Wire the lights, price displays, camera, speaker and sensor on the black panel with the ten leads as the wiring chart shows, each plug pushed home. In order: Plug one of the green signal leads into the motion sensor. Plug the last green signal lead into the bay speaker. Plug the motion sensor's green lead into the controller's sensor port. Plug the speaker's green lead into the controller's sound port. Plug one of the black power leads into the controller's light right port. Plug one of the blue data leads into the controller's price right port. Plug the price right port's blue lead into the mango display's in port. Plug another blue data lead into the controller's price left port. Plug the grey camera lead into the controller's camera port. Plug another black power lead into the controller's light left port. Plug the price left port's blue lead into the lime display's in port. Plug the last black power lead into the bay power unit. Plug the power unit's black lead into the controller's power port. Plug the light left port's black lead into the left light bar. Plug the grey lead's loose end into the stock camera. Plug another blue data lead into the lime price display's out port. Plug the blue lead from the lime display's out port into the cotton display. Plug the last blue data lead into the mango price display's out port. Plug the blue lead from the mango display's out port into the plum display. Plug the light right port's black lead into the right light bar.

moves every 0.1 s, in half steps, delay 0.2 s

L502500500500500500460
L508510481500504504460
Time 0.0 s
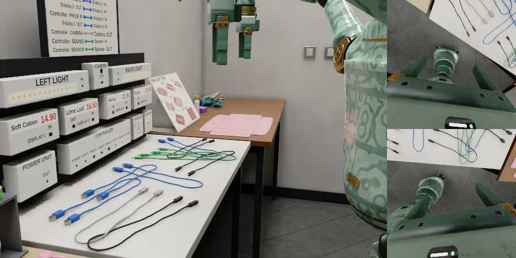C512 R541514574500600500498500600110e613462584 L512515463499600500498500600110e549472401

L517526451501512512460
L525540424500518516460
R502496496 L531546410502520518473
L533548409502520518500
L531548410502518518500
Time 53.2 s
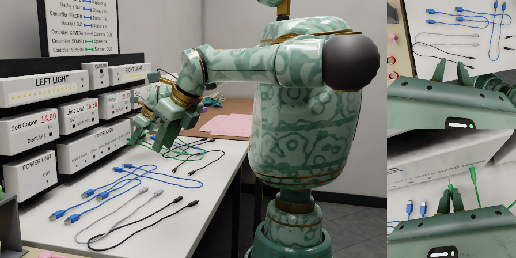C512 R441598602453587516531499595009e514540646 L479563462460587530559500580028e559511402

R491498507
R489498505
R490500503
R490500503
R485500505
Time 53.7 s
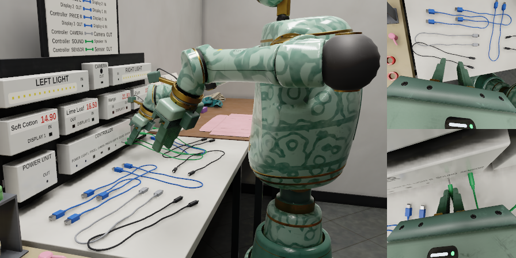C512 R439598604453587516531499595009e514539645 L479563462460587530559500580028e559511402

R481500506
R477500508
R473498509
R475502508
R479500508
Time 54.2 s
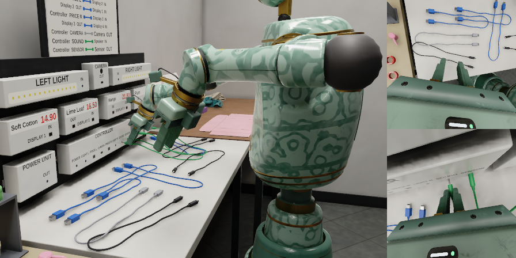C512 R438598604454587515530500595009e513539644 L480563462460587530560500580028e559511402

R475500510502500504500
R471500511
R496502502500500502500
R502504500500500504500
hold
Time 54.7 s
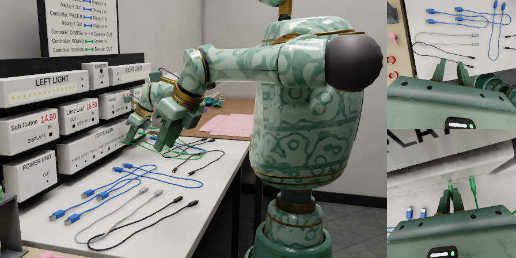C512 R436598604455588515530499595009e512539643 L480563462460587530560500580028e559511402

hold
hold
hold
R504500498500500500500
R500500500
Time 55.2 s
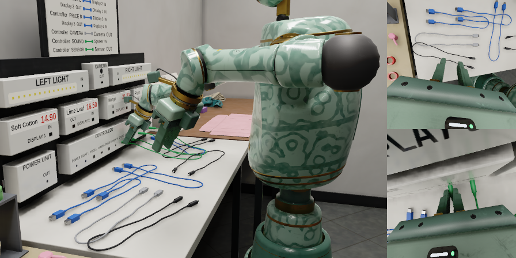C512 R435598605453587515530500595009e513539644 L479563462460587530559500580028e559511402

R496500502
R492500503
R487500505
R483502506
R481502508
R477502510
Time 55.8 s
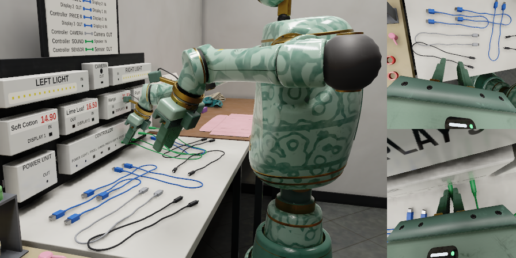C512 R435598605454588515530500595009e513539643 L479563462460587530560500580028e559511402

R473502509
R496502502500500502500
R498502502502500504500
hold
hold
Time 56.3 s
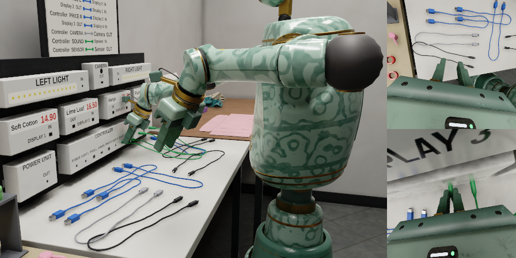C512 R435598605455588514530500595009e512539643 L480563462460587530559500580028e559511402

hold
hold
R498500500500500500500
hold
hold
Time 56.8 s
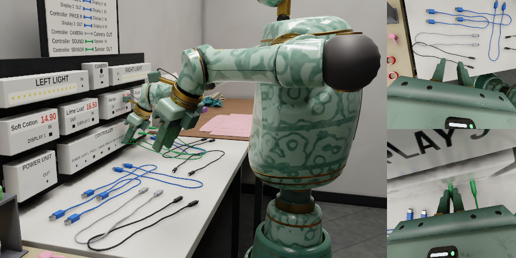C512 R435598605454588515530499595009e512539643 L479563462460587530559500580028e559511402

hold
R500500500
hold
hold
hold
R500500500500500500519
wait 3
R502496500
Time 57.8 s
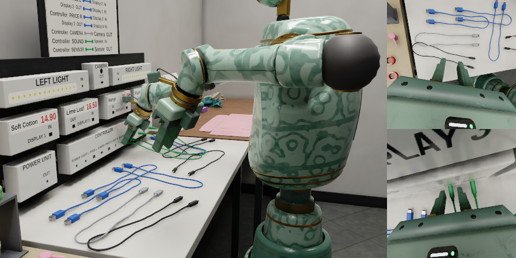C512 R434598605454588515530499595028e512539643 L479563462460587530559500580028e559511402

R512480497500500502500
R525462494502498504500
R535454491502488502500
R538456485500474500500
R536466481500466500500
R536474475502462500500
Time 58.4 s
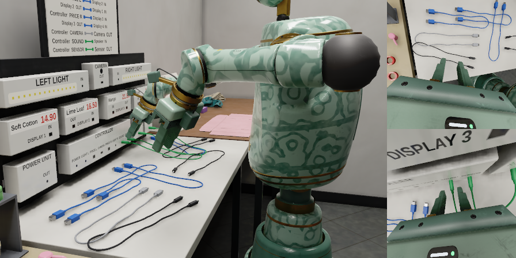C512 R441589602451587511521500598028e515536649 L479563462460587530560500580028e559511402

R537480473502462498500
R535484471500462498500
R533488471500462500500
R535492471500462500500
R535494469500462498500
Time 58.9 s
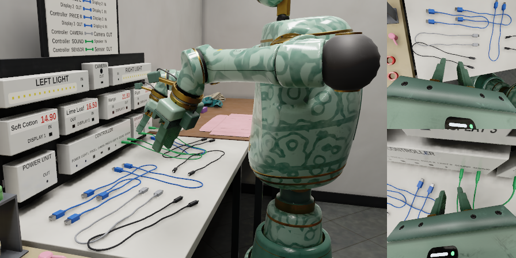C512 R449584596450587496490499599028e519534654 L479563462460587530560500580028e559511402

R535496469500462498500
R535500467500462500500
R535502467500462500500
R535504467500462500500
R533506467500462500500
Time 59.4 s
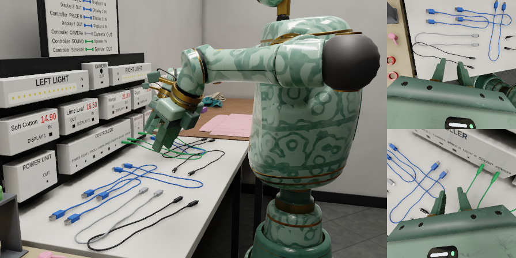C512 R458583587455587479456499590028e523534657 L479563462460587530559500580028e559511402

R533508467500464498500
R535510465500462498500
R535512465500462500500
R535516467500462500500
R535520465502462500500
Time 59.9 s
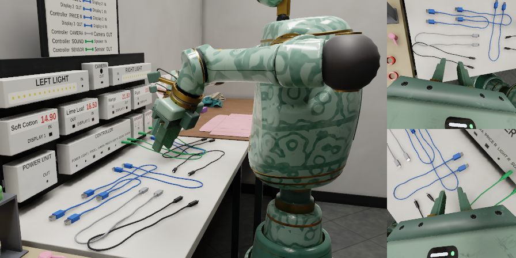C512 R466585578465587464428500569028e524535658 L479563462460587530559500580028e559511402

R535522465502462498500
R535528465500462498500
R535534465500462500500
R533542467500466500500
R531550467500468500500
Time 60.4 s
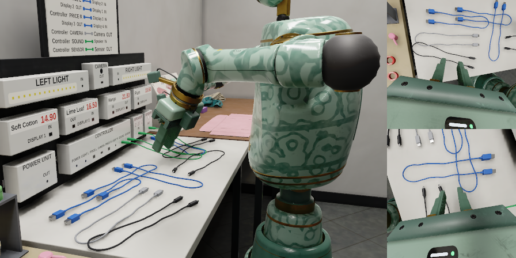C512 R475591569480587455409500540028e523538655 L479563462460587530559500580028e559511402

R525550474500480500500
R520548482
R511534491
R504512496500500500500
hold
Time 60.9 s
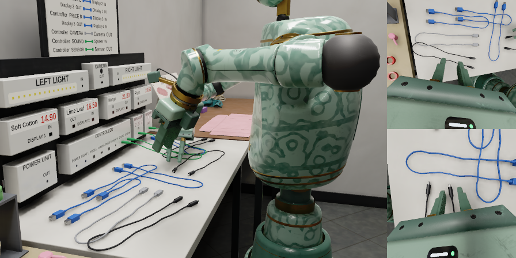C512 R482604562489587452402500522028e522546650 L479563462460587530559500580028e559511402

hold
hold
R502502502498502500500
R504506502498504500500
R504508502498504502500
R502508500
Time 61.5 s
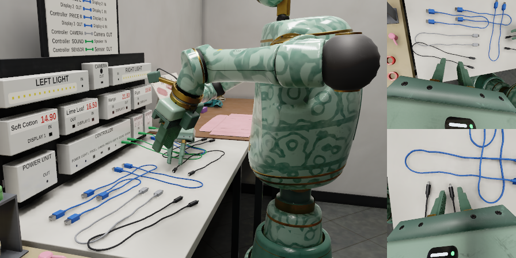C512 R482606562489587452403500523028e523547650 L479563462460587530559500580028e559511402

R502510500
R500512500
R500510500
R500510500
R502510500
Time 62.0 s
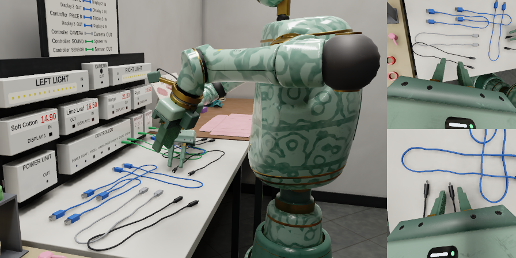C512 R483609562488587451403500524028e524549650 L479563462460587530559500580028e559511402

R502508500
R500506500
R500506500
R500506500
R500500500
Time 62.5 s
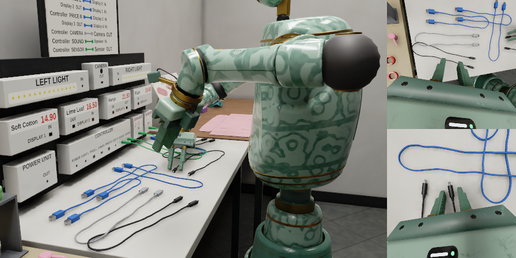C512 R483611562488586451403500524028e525550650 L479563462460587530559500580028e559511402

hold
hold
hold
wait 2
R500500500500500500472
hold
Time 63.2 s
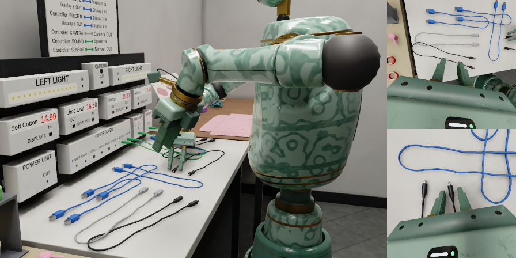C512 R483611562488587451403500524028e524550650 L479563462460587530559500580028e559511402

hold
hold
R502498500
R502488500
R500472500
R500456500
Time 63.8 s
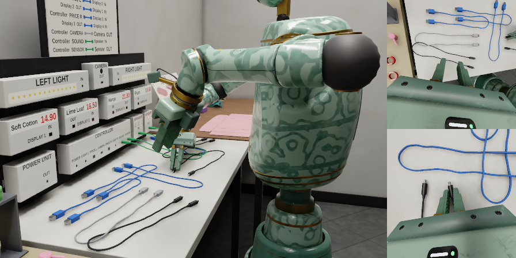C512 R483611562488587451403500524010e524550650 L479563462460587530559500580028e559511402

R502446500
R502460500
R500482502
hold
hold
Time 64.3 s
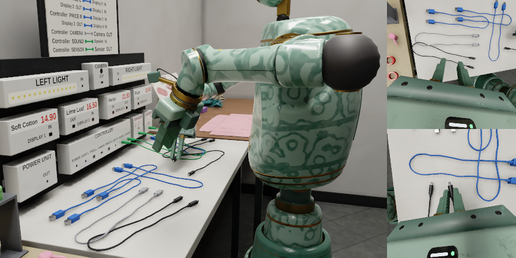C512 R483600562488587451403500524010e523545652 L479563462460587530559500580028e559511402

R492476503500514500500
R483454508500526500500
R479450514500532500500
R476458516498536500500
R474468518498538500500
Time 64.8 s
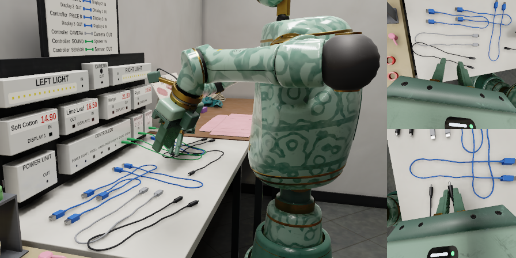C512 R481595563483587453406500533010e522543653 L479563462460587530559500580028e559511402

R472474517500538500500
R472478515500538500500
R472482515500538500500
R472486517500538500500
R470490517500538500500
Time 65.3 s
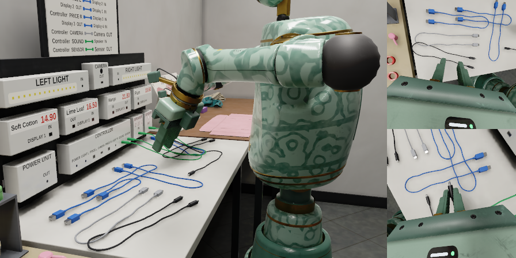C512 R474587568469587461422500563010e522539654 L479563462460587530559500580028e559511402

R470492517500538500500
R470494517500538500500
R468496519500538500500
R468498519500538500500
R468500519500536500500
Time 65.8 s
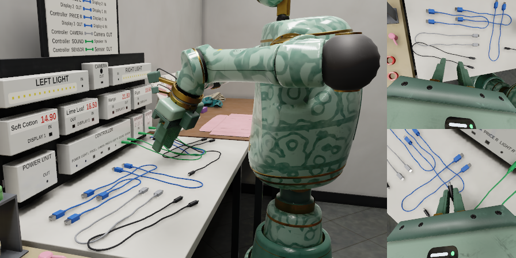C512 R466585572458587475449500586010e519538651 L479563462460587530559500580028e559511402

R466502521500536500500
R466506519500538502500
R466508519500538502500e484498480
R464510521500538500500
R462512522500536500500
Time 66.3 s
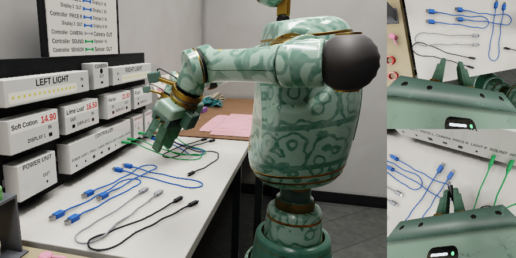C512 R457586578452587491481500598011e515539647 L479563462460587530559500580028e559511402

R460518522498536500500
R458520522498536500500
R456524522500536500500
R456528522500532500500
R458532520500518502500
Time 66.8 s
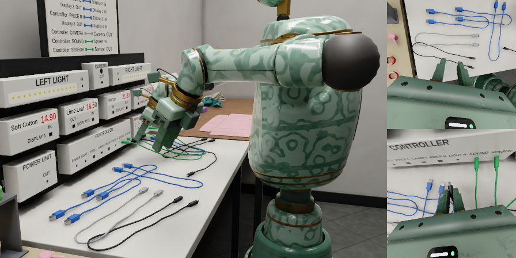C512 R447590584452587507515500599011e511540641 L479563462460587530559500580028e559511402

R462530517500506502500
R479520510
R494506503500500500500
hold
R500498500
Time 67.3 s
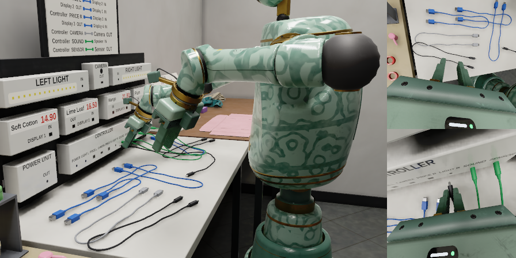C512 R437598589453587515531500595011e509543635 L479563462460587530559500580028e559511402

hold
R498500504
R495500508
R493500509
R493500509
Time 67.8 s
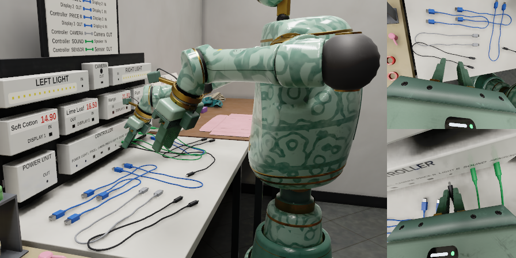C512 R437598589453587515531500595011e509543635 L479563462460587530559500580028e559511402

R493500509
R493500507
R491498507
R489498505
R490500503
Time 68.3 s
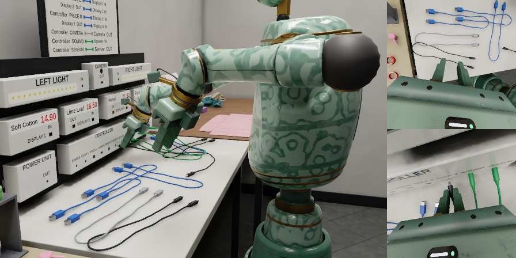C512 R434598592453587515531500595011e509542635 L479563462460587530559500580028e559511402

R490500503
R490498503
R485500507502500502500
R485500507
R483500506
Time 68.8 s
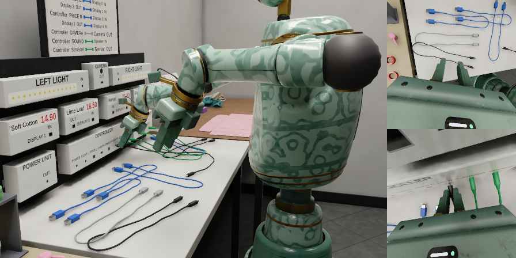C512 R433598592454587515531500595011e508542634 L479563462460587530559500580028e559511402

R479500508
R477500510
R477500510
R475500510
R496502502500500500500
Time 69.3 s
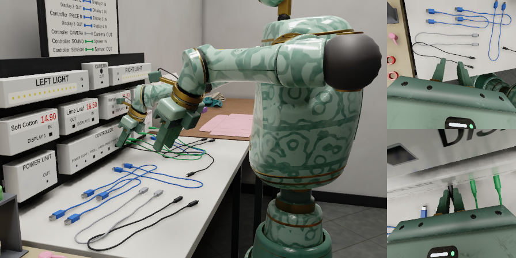C512 R431598593454588515530500595011e508542633 L479563462460587530560500580028e559511402

R496502502502500504500
R496502502
hold
hold
hold
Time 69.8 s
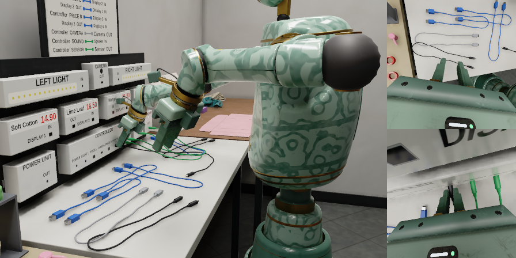C512 R431598593454588515530500595011e507542633 L479563462460587530559500580028e559511402

R500500500500500500500
hold
hold
hold
hold
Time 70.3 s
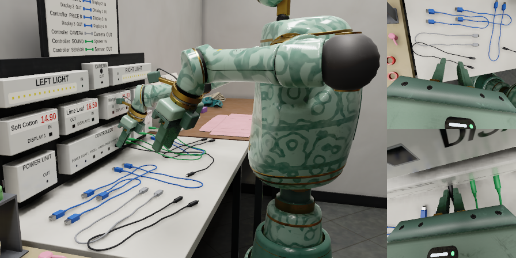C512 R431598592454588515530499595011e508542633 L479563462460587530559500580028e559511402

R500500500500500500517
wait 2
R500500500
R504488500500500502500
R514468499500500504500
R527454489500506504500
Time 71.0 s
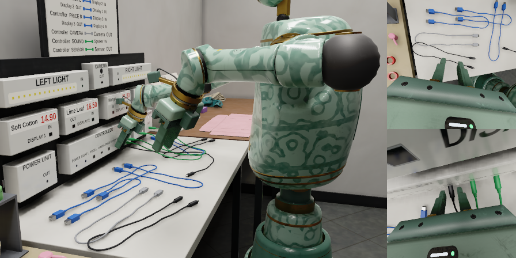C512 R431598592454588515530499595028e507542633 L479563462460587530559500580028e559511402

R539458468500516502500
R539478449500526500500
R530514439500530500500
R520540442500530500500
R511552449500528500500e487522430
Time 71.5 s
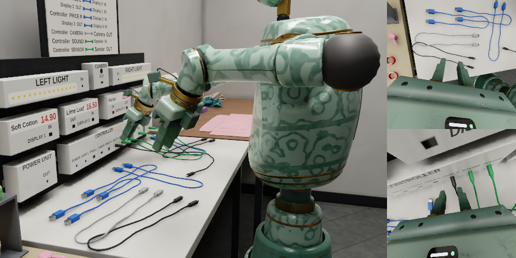C512 R439590585455587521542500591028e505541629 L479563462460587530559500580028e559511402

R506552460500520500500e491518443
R507548473500512500500
R505534484
R503516494
hold
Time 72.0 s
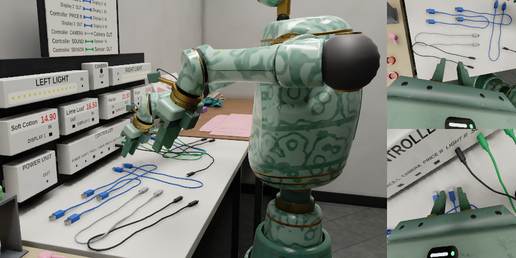C512 R441602574460587530558499581028e503546616 L479563462460587530559500580028e559511402

hold
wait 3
R504500498498498500500
R507504495
R509504495500496502500
R509504495500496502500
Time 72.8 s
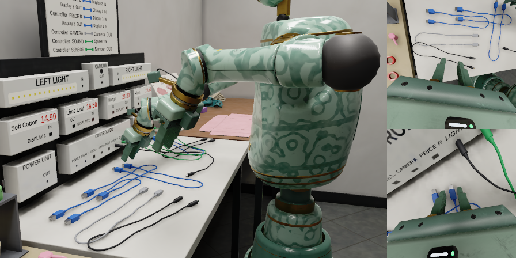C512 R441605573460587529558500581028e504547616 L479563462460587530559500580028e559511402

R506506497
R504510498
R500512500
R500512500
R502510500
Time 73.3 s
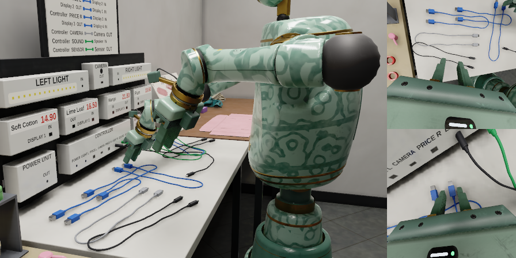C512 R443607572459587528557500582028e505549616 L479563462460587530559500580028e559511402

R502510500
R500510500
R500510500
R500508500
R500506500
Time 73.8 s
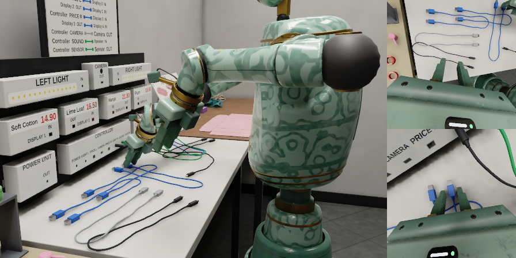C512 R443610572459587528557500582028e505550615 L479563462460587530559500580028e559511402

R500506500
R502506500
R502508500
R500500500
hold
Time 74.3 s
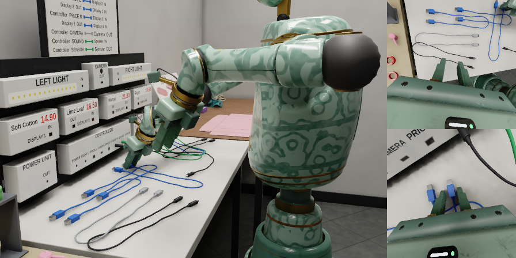C512 R443611572458586528557500582027e505550615 L479563462460587530559500580028e559511402

hold
hold
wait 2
R502500500500500500472
hold
hold
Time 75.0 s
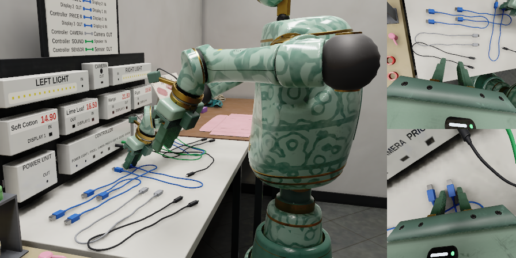C512 R443611572459587528557500582028e505550615 L479563462460587530560500580028e559511402

hold
R500490500
R500476500
R500458502
R500446502
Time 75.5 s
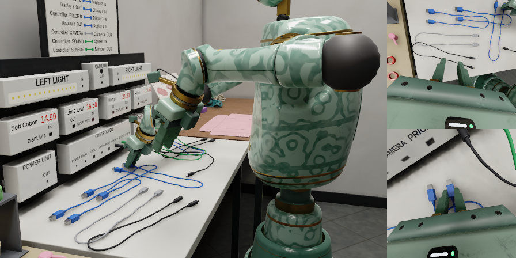C512 R443610572459587528557500582015e505550615 L479563462460587530559500580028e559511402

R502456500
R502478500
hold
hold
hold
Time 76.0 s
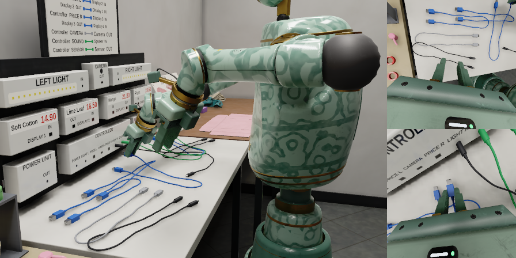C512 R443601572459587528556500583015e504547617 L479563462460587530559500580028e559511402

R498478504500490500500
R495458506500482500500
R493462505500476500500
R489482505500472500500
R481502508500472500500
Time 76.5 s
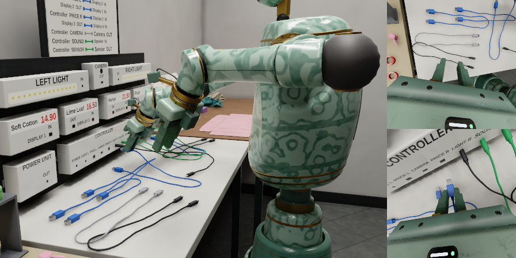C512 R442595573456587524549501587015e504545619 L479563462460587530560500580028e559511402

R475516512500476500500
R471526509500484500500
R471526507500492500500
R482516504
hold
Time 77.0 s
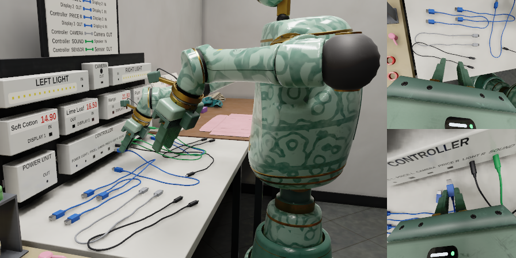C512 R436598575453587515531501595015e505545624 L479563462460587530559500580028e559511402

hold
hold
R500500502
R498498504
R497496508
R497494510
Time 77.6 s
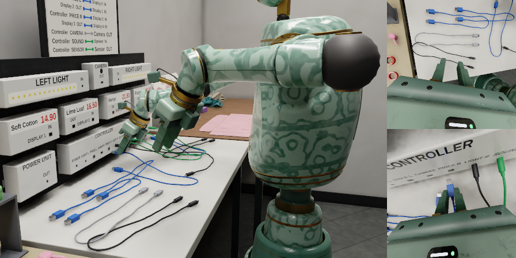C512 R434600576453587514530501595015e505545623 L479563462460587530559500580028e559511402

R495494510502500502500
R493494509
R495494508
R495496508
R493498505
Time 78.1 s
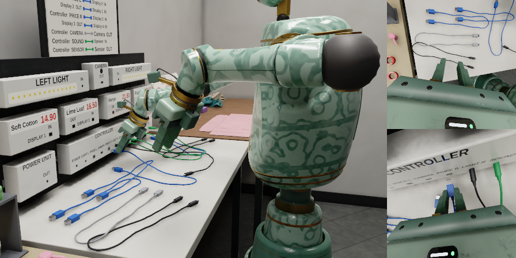C512 R433599578452586515530500595015e505545624 L479563462460587530559500580028e559511402

R491498505
R490498503
R490498503
R490498503
R489500505
